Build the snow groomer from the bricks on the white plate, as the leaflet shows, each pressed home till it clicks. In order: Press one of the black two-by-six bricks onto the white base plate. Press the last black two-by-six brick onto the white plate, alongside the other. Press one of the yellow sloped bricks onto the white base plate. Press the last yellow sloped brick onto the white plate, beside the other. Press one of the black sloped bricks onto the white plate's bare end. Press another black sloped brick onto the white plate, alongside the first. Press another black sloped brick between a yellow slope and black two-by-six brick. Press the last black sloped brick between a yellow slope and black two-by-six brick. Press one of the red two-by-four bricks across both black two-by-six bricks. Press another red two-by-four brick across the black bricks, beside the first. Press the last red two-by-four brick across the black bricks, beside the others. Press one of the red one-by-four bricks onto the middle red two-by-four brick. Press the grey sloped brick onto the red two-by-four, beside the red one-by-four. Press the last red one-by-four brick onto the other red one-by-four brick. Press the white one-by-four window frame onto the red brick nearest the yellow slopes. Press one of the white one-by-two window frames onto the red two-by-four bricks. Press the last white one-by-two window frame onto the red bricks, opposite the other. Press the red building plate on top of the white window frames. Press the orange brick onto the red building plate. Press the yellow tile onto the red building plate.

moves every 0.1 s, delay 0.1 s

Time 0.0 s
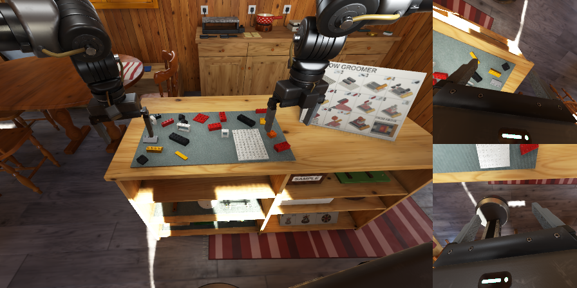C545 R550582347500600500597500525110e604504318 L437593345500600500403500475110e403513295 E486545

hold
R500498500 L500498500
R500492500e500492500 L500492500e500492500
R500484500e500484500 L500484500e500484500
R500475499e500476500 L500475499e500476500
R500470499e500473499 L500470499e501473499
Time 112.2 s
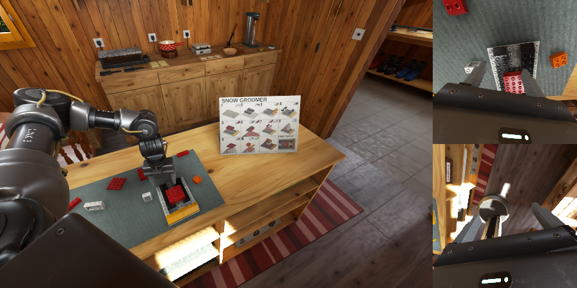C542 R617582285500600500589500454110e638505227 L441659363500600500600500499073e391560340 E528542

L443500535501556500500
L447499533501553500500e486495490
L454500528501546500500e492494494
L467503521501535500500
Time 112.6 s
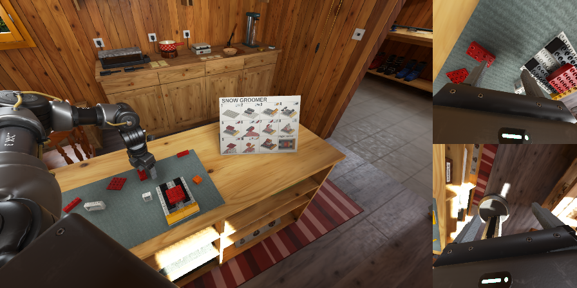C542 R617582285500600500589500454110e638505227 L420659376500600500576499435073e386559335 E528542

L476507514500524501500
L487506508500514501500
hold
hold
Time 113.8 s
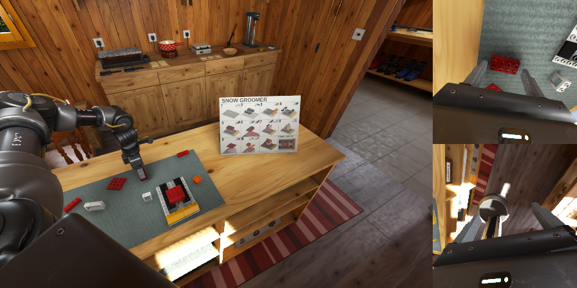C542 R617582285500600500589500454110e638505227 L412667381500600500553500415073e388562337 E528542

L500512500
L500508500
L500505500
hold
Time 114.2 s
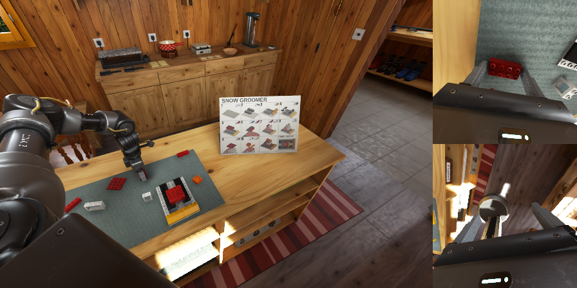C542 R617582285500600500589500454110e638505227 L412671381500600500553500415073e390564338 E528542

hold
hold
L500499500500499500479
hold
hold
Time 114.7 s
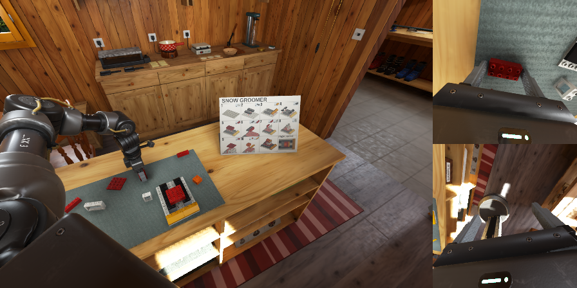C542 R617582285500600500589500454110e638505227 L412671381500600500554500416073e390564338 E528542

hold
hold
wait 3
L506492496500494500500
L513483493500487500500
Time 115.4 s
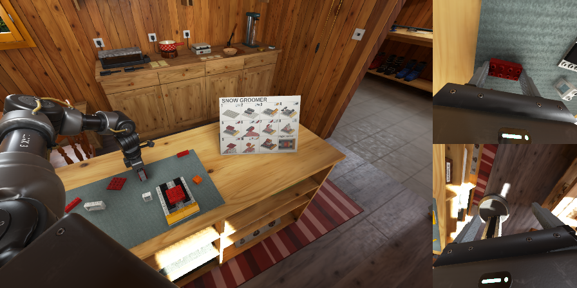C542 R617582285500600500589500454110e638505227 L412671381500600500554500416062e389563338 E528542

L524469488501475500500
L532462482500465500500
L542469478500455500500
L549483474499447500500e512495510
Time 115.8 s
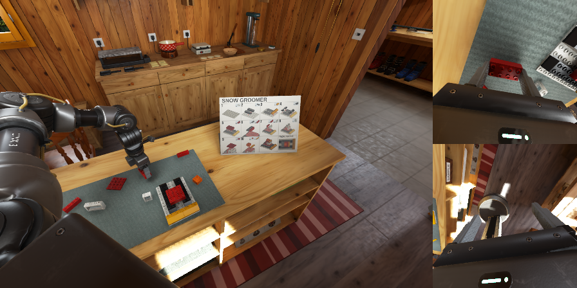C542 R617582285500600500589500454110e638505228 L424658375500600501585501447062e387560336 E528542

L553496473499443500500
L552499474499443499500
L547500475500448499500
L540500478500456500500
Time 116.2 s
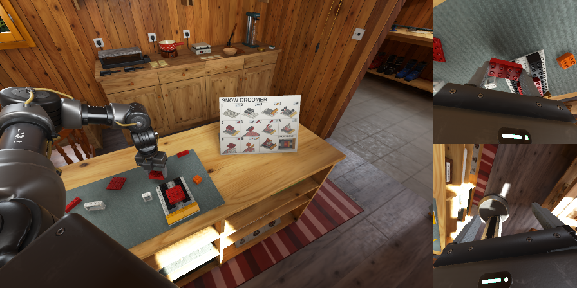C542 R617582285500600500589500454110e638505227 L441657366500600500600500509062e394560342 E528542

L530502484500467500500
L521504489499477500500
L510504494499487499500
hold
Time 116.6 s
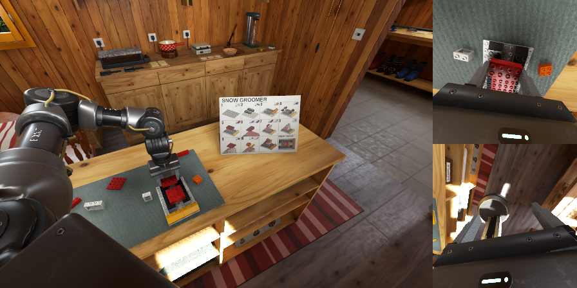C542 R617582285500600500589500454110e638505227 L452658361500600500588500548062e400562345 E528542

hold
L500499500
hold
hold
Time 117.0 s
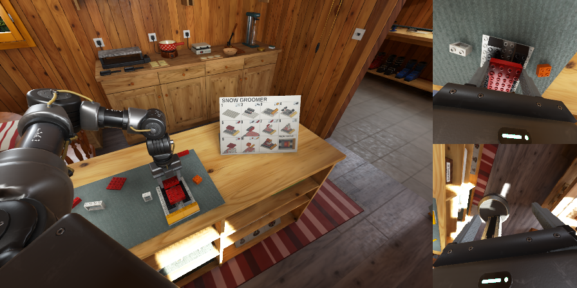C542 R617582285500600500589500454110e638505227 L452658361501600500586500550062e400562345 E528542

hold
hold
hold
hold
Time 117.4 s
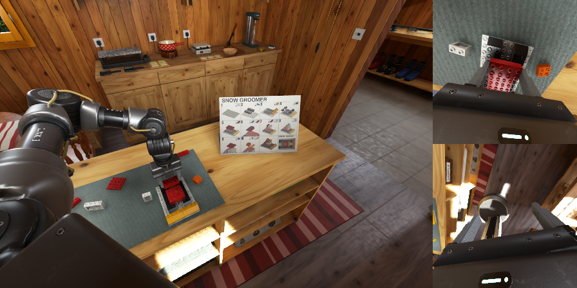C542 R617582285500600500589500454110e638505227 L452658361500600500587500550062e400562345 E528542

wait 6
L500501500
L500503501
L500507501
L500509500
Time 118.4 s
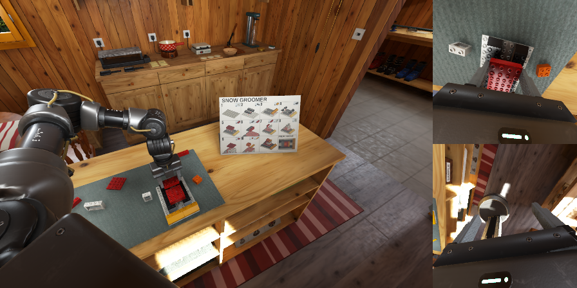C542 R617582285500600500589500454110e638505227 L452659361500600500587500550062e400563345 E528542

L500510499
L501510499e504501502
L500509499e505502502
L500507500
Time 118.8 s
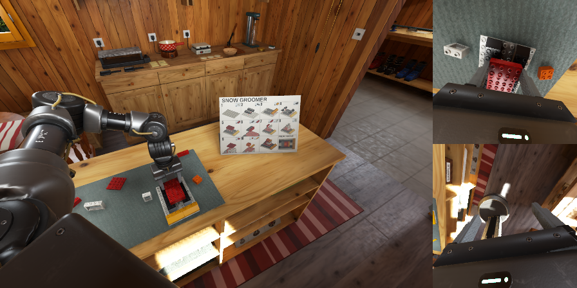C542 R617582285500600500589500454110e638505227 L453663361500600500587500550062e402564346 E528542

L500507500
L500507500
L500509500
L500509500
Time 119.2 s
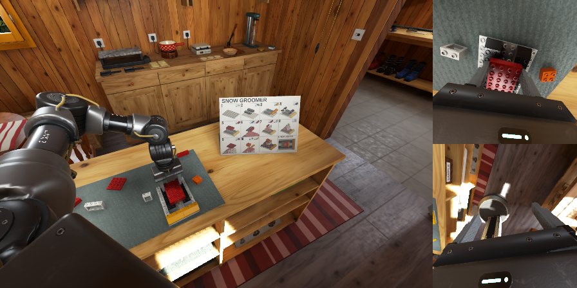C542 R617583285500600500589500454110e638505228 L453665361500600500587500550062e402566346 E528542

L500508500500500500500
L500507500
L500504500
L500501500
hold
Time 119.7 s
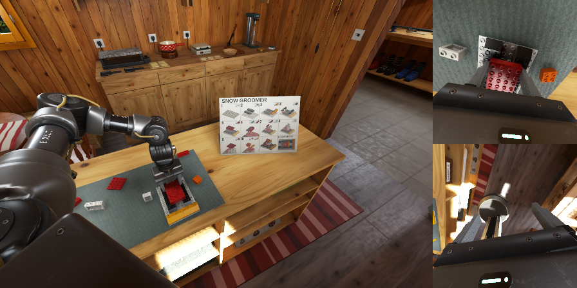C542 R617583285500600500589500454110e638505228 L453665361500600500587500550062e402566346 E528542

hold
hold
L500501500500500500510
L500501500500500500509
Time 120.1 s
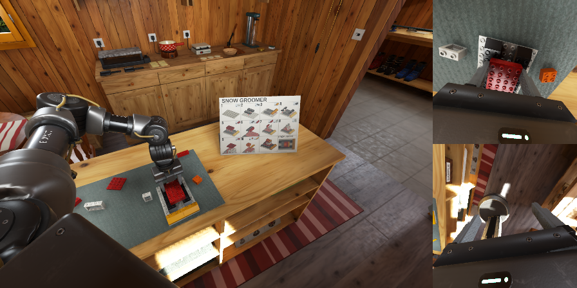C542 R617582285500600500589500454110e638505227 L453665361500600500587500550062e402566346 E528542

hold
hold
L500498500
L500491499
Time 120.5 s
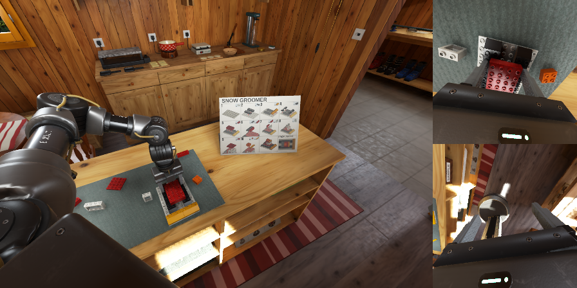C542 R617583285500600500589500454110e638505227 L453665361500600500587500550071e402566346 E528542

L500485500
L500483500
L499487500500499500500
L492493498500495500500
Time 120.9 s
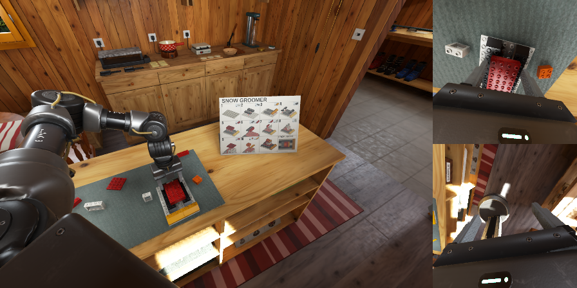C542 R617583285500600500589500454110e638505227 L452659361500600500586500551071e400563345 E528542

L483497497500489500500
L467500494500480500500
L454500491500472500500
L439500488500462500500
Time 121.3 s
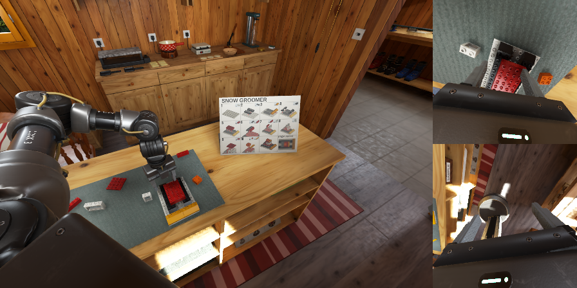C542 R617583285500600500589500454110e638505227 L441659358500600500572500569071e391563339 E528542

L431500486500457500500
L426500485500454500500
L425500485500453500500
L425500486500452500500
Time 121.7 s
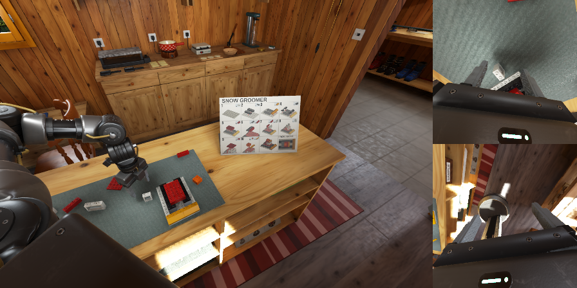C542 R617583285500600500589500454110e638505227 L411659352500600500514500599071e372561321 E528542

L426500486500453500500
L425500486500453500500
Re500500499 L424500485499453500500e476497453
L425500485500453500500
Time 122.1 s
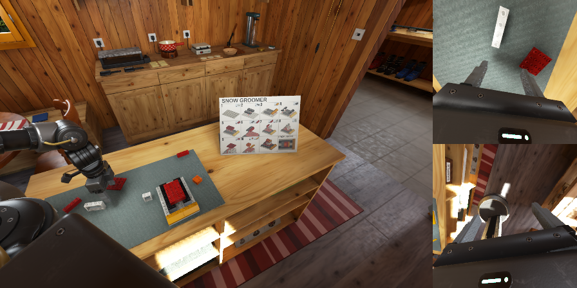C542 R617583285500600500589500454110e638505227 L386659347500600500461500592071e360558302 E528542

L427500486500454500500
L434500487500458501500
L442500489500464501500
L458503492500473501500
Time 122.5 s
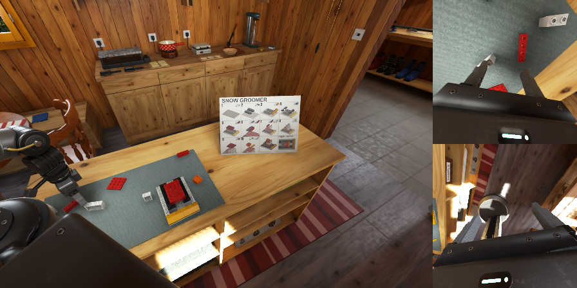C542 R617582285500600500589500454110e638505227 L359659341500600500415500553071e356558290 E528542

L471507494500482500500e499503494
L485506497500491500500e499505498
hold
hold
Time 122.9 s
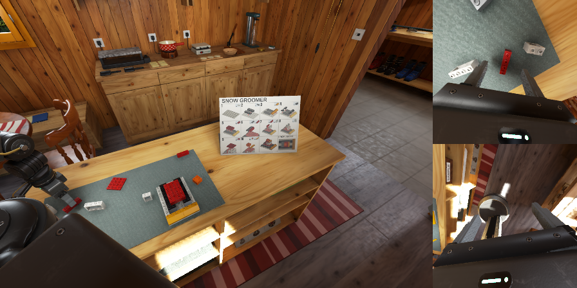C542 R617582285500600500589500454110e638505227 L353661340500600500409500542071e356559288 E528542

hold
L500508501500500500460
L499516502500500500460
L499520502500500500460
L500518501500500500463
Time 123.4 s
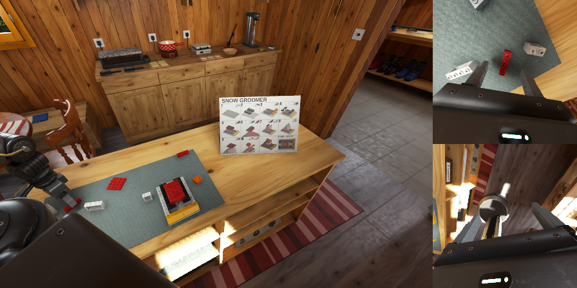C542 R617582285500600500589500454110e638505227 L353665341500600500409500542054e356560291 E528542

L500515500
L500512500
L500508500
L500505500
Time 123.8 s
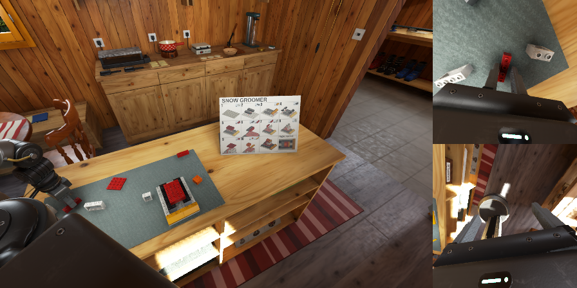C542 R617582285500600500589500454110e638505227 L353670341500600500409500542025e357560294 E528542

hold
hold
hold
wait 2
L500500500500500500482
